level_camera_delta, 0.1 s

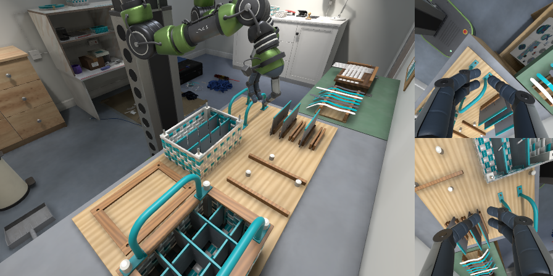R 158 302 549, 1 99 10, -61 -7 79, 12, tips 0 -15 145, 12 14 147, -12 14 147. L 220 310 832, -2 100 -1, 100 1 -2, 12, tips 0 15 145, 12 -14 147, -12 -14 146. Base. Camera 1273, -2 64 77, 100 3 0

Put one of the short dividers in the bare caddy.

R552507536502487499501t500499500i500500500m500500500 L520503524502494499501t500500500i500500500m500500500 B500500500
